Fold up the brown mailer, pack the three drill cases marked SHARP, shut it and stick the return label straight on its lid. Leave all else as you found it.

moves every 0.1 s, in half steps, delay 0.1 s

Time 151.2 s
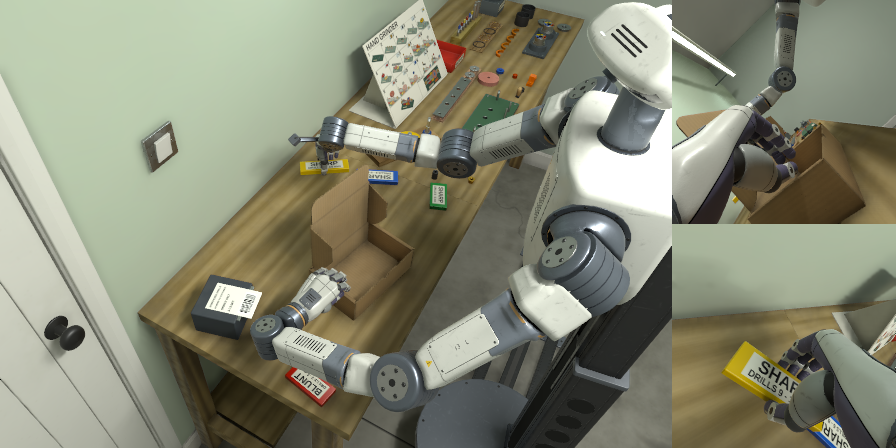C547 R496761558500600500485500599040t516519624i521574626m504574625r487573621l472570609e579712512 L508757439545563563450576459003t515462624i521445626m504444625r488444622l472441609e534715362

R608478463500484500500t499518496i499489498m501494499r500498500e620570513
R621482458499482499500t499517497e627560514
R626482454499480499500i500490498m500495499e631550512
R626482454499480499500t499516497e631538507
R620484449499480499500t500516497i500491498e629526502
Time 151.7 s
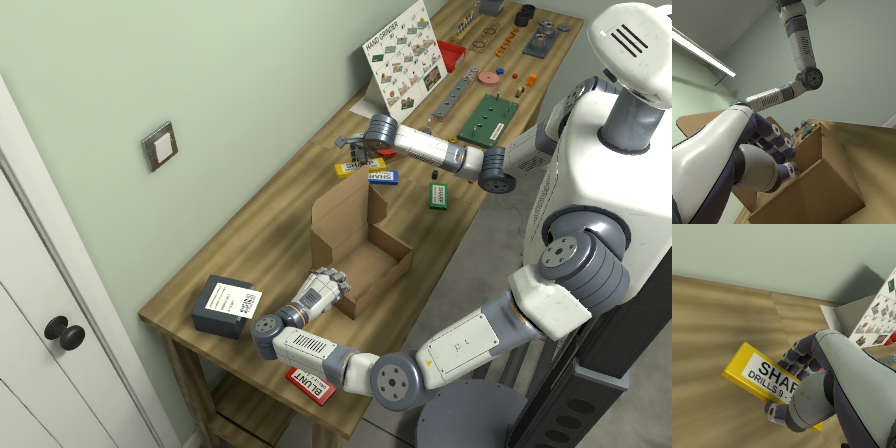C547 R524755548500600501470499596040t515518624i521573626m504574626r487574622l472570609e608728514 L508757439545563563449576459003t515462624i521445626m504444625r488444622l472441609e534715362

R615490434499476499500e626518497
R606498420499474499500e621510490
R603500412500472497500e622504486
R594500407499472499500e611496484
R574500399499474499500e588494479
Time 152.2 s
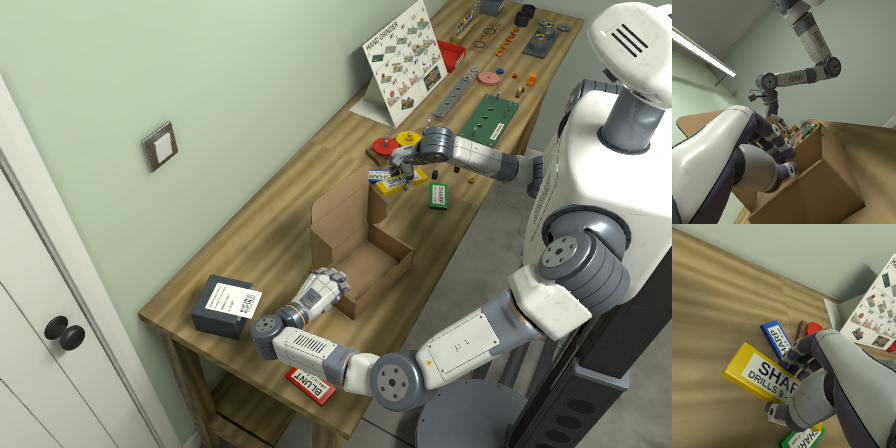C547 R551753530500600501450499587040t515518624i521573625m504574626r487574622l472570609e640732513 L508757439545563563450576459003t515462624i521445626m504444625r488444622l472441609e534715362

R546500388499474499500e555500474
R517498376500474500500e516510466
R497498368500474500500e489520458
R488496366499474499500e473522452
R477498372499478499500e457524446
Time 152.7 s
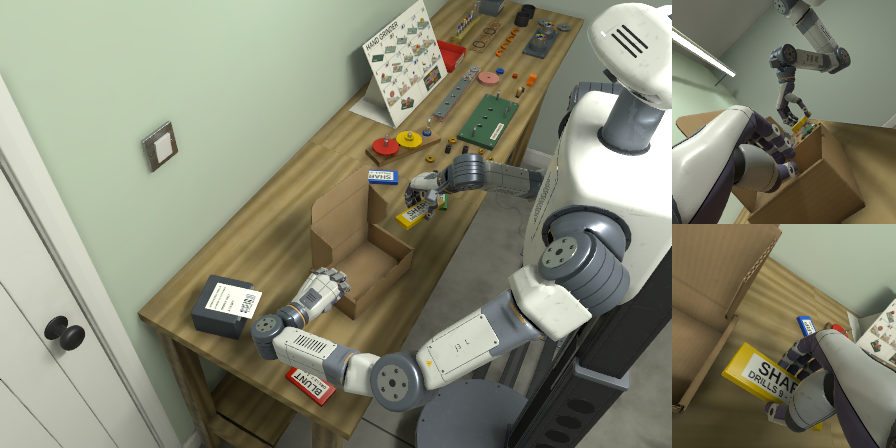C547 R559753500500600501432499573040t515518624i521573625m504574626r487574622l472570609e651733505 L508757439545563563449576459003t515462624i521445626m504444625r488444622l472441609e534716362

R452500385499486499500e431526439
R425502401e407524433
R406504413500498500500e396516434
R397510427500498500500e399508439
R395516447e405500453
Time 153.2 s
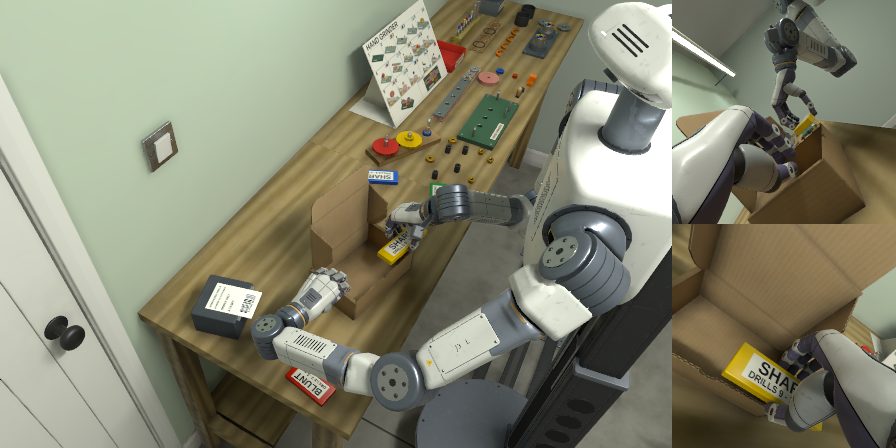C547 R542753473501600501426500567040t515518624i521573625m504574626r487574622l472570609e632739490 L508757439545563563449576459003t515462624i521445626m504444625r488444622l472441609e534715362

R405530466
R427556486
R452576500e480496504
R469586507e489496530
R481580510e493496532
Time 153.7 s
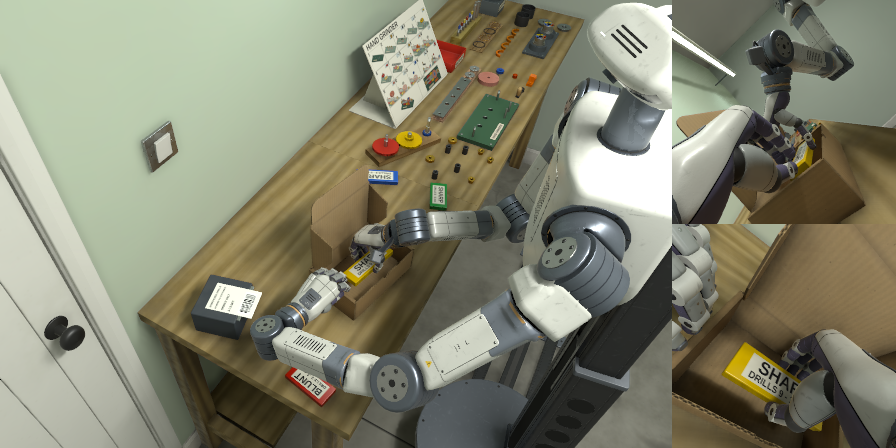C547 R523766467501600501425500567040t515518624i521573625m504574626r487574622l472570609e616738482 L508757439545563563449576459003t515462624i521445626m504444625r488444622l472441609e534715362

R491564508e501500517
R496542504t500510498i500495499m500497499r501498500e506502505
R501522501t500502500i500499500m500499500r500499500
R501508501t500498500i500502500m500502500r500502500l500502500
Rt500497500i500504500m500504500r500504500l500504500
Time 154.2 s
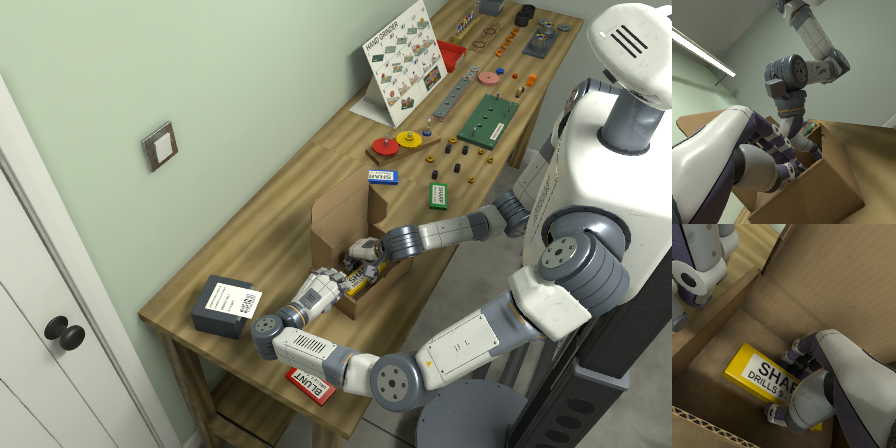C547 R521778468500600501425500567042t515517624i521574625m504574626r487574622l472570609e615738486 L508757439545563563449576459003t515462624i521445626m504444625r488444622l472441609e534716362

Rt500493500i500508500m500509500r500509500l500512500
Rt500488500i500512500m500512500r500513500l500518500
Rt500491500
Rt500496500i500505500
R501500499
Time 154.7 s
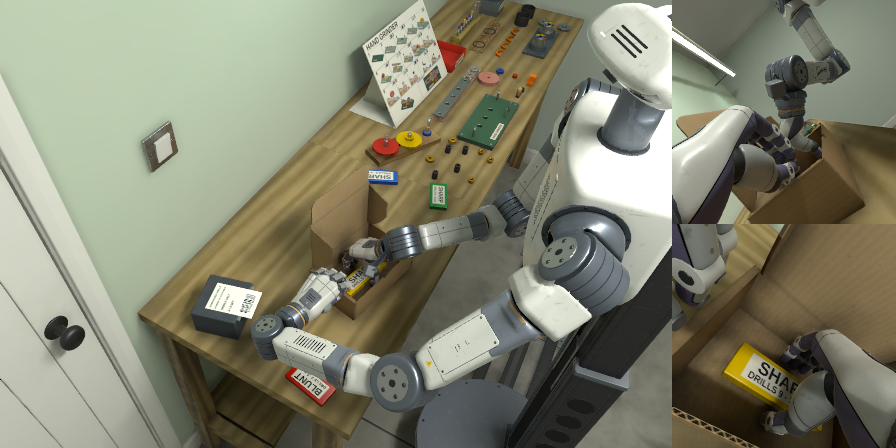C547 R521778468500600501426500567066t515506625i521587625m504587626r487587622l472589609e615738486 L508757439545563563449576459003t515462624i521445626m504444625r488444622l472441609e534716362

R501488499
R501448499
R505410497
R522396493e492498500
R548406494e509500505
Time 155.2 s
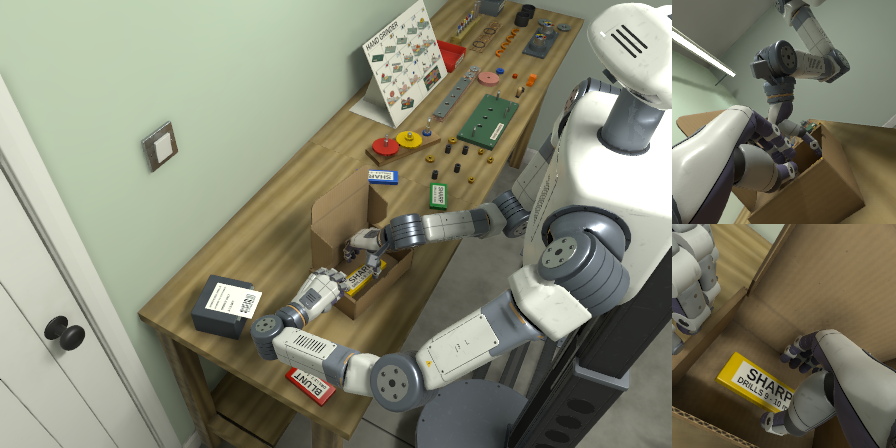C547 R522766468500600500426500567066t515506625i521587626m504587626r487588622l473588610e614738486 L508757439545563563450576459003t515462624i521445626m504444625r488444622l472441609e534716362

R580432507e542506516
R603458522t500505500i500496500m500495500r500496500l500498500e574508528
R616478541l500498500e596504545
R615486557i500496500m500495500r500496500l500499499e607494558
R610494572t500504500m500499500r500497500l499500499e614484567
